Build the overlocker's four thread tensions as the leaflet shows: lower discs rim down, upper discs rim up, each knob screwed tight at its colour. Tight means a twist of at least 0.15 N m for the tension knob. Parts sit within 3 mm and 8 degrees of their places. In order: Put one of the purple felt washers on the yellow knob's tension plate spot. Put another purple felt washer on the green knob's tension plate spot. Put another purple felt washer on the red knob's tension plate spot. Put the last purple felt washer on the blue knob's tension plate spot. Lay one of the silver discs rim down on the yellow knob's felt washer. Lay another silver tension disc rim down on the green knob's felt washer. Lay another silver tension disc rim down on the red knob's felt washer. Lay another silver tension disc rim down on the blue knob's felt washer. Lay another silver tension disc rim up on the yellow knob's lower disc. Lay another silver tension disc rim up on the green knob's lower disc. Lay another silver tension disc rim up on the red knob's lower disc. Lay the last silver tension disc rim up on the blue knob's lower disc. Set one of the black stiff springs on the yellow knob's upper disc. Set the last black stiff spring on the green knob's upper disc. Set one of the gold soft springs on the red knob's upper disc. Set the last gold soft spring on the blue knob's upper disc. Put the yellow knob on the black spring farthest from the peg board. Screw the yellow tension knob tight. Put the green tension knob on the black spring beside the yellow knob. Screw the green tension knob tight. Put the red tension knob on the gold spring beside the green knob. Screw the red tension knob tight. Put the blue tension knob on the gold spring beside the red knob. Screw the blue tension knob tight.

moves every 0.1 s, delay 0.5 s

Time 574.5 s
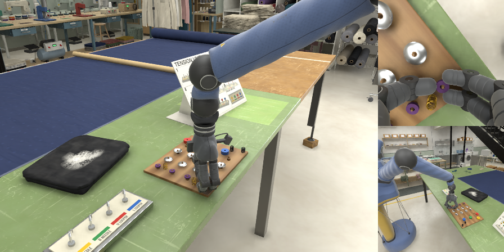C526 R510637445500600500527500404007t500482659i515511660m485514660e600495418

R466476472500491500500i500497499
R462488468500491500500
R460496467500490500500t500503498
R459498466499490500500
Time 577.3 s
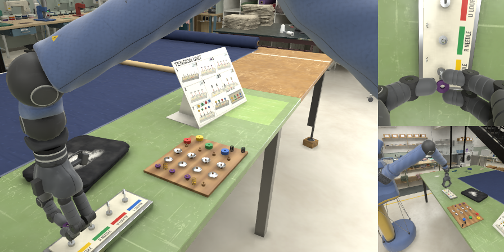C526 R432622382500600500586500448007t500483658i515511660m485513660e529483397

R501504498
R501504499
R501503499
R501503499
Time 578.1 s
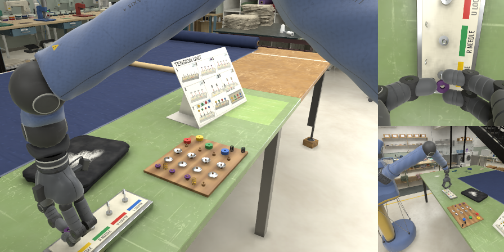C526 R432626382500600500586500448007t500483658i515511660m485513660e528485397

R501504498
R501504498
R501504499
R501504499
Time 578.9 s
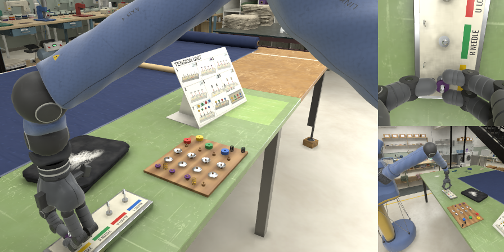C526 R432631382500600500586500448007t500483658i515511660m485513660e527487398

R501501499
hold
hold
Rt500502499i500498499
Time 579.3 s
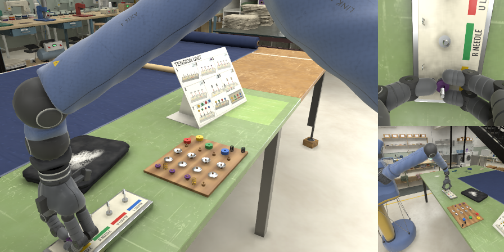C526 R432633382500600500586500448007t500483658i515511660m485513660e526489398

Rt500501500i500499500m500499500
Rt500499500i500501500m500501500
Rt500498500i500502500m500502500
Rt500497500i500504500m500504500
Rt500496500i500505500m500505500
Rt500495500i500509500m500506500
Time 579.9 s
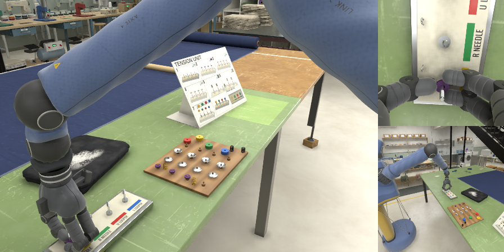C526 R432634382500600500586500448007t500483658i515511660m485513660e526489398

Rt500498500i500507500
hold
Rt500501500i500501500
hold
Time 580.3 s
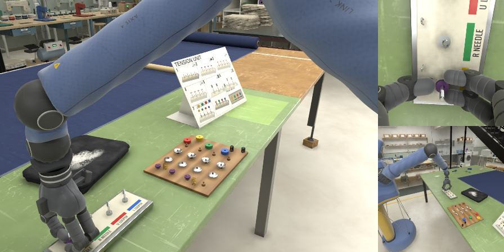C526 R432634382499600500586500448012t500480658i515513660m485515660e526489398

R501494499
R501487499
R500475499500503500500e505494499
R502466501500507499500e509491500
R511470514500510499500
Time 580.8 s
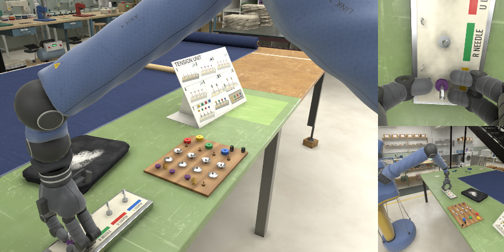C526 R432634382499600500586500448021t500477658i515521660m485520660e526489398

R522479529500511500500
R529490539500511500500
R531495542500512500500
R530498541500512499500e529510517
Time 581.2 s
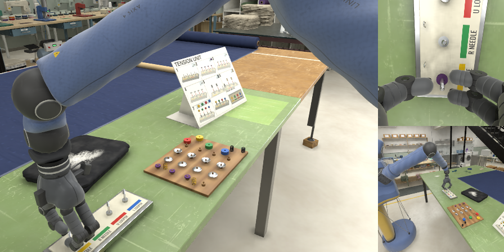C526 R432627383499600500584501446020t500478658i515520660m485521660e528487398

R530499541501513499500e529512517
R530499541501513500500
R531498542501514500500
R531498541501513499500
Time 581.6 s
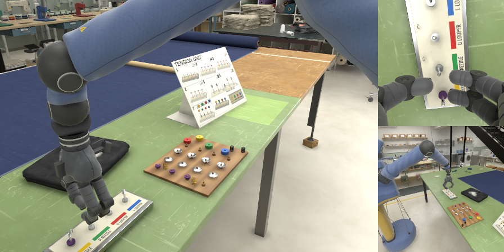C526 R441620396499600500574500433020t500478658i515520660m485521660e539484403

R530498541501513499500
R530498541500514499500e525514511
R530498541500514500500
R530500541501513500500
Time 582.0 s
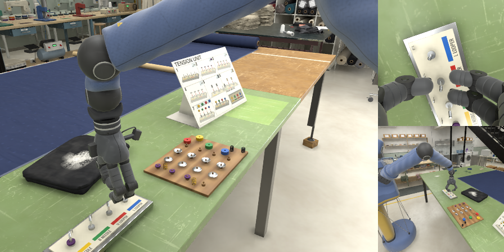C526 R454620415499600500560500420020t500478658i515520660m485521660e554488410

R530501541501513499500
R529505540501513499500
R528511539501512499500
R524517531501511500500
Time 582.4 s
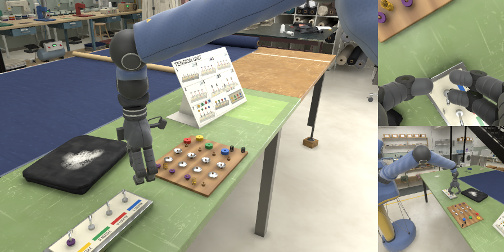C526 R466620433500600499542499409020t500478658i515520660m485521660e567492415

R518521523501511500500e506521508
R510520512501511500500e500519507
R504516505501510500500e496515505
R502508499
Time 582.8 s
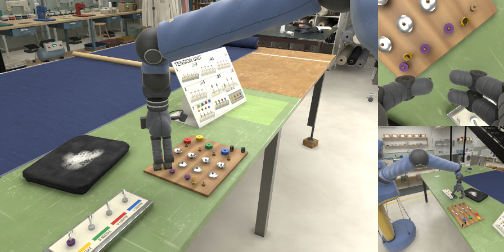C526 R479622451500600499524499403020t500478658i515520660m485521660e576496418

R501502498501502500500
hold
hold
R501503499
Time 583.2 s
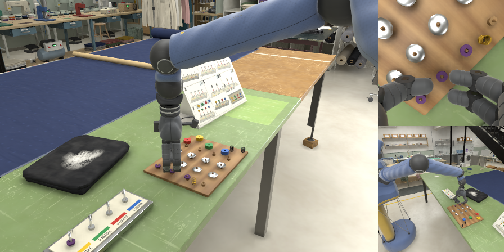C526 R485631460500600499508499400020t500478658i515520660m485521660e580504421

R501508499
R501509499
R501507499
hold
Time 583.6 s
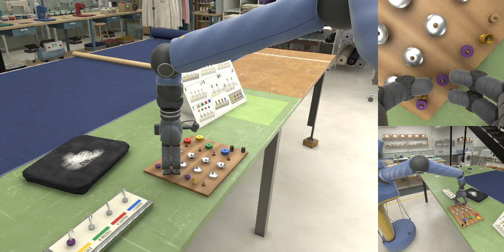C526 R485633460500600500504500400020t500478658i515520660m485521660e580505422

R501499498
Rt500504500i500496500m500496500
Rt500505500i500495500m500495500
R500498499t500505500i500495500m500495500
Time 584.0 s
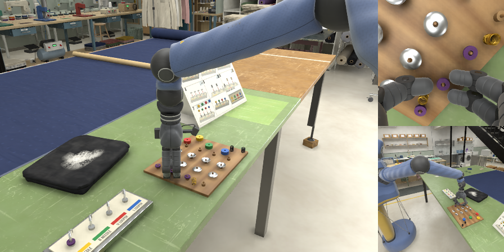C526 R485637461500600500505500400020t500478658i515520660m485521660e580506422

Rt500504500i500495500m500495500
Rt500503500i500495500m500495500
Rt500503500i500495500m500495500
Rt500499499i500499499m500499499
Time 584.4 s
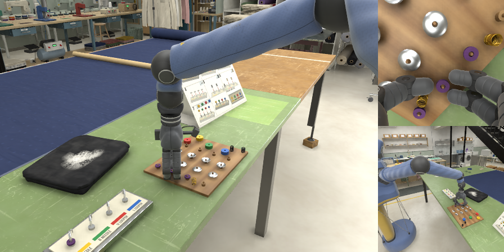C526 R485637460500600500505500400017t500479658i515519660m485519660e580507422

Rt500501498i500499498m500499498
Rt500502498i500499498m500499498
Rt500503499i500498499m500498499
hold
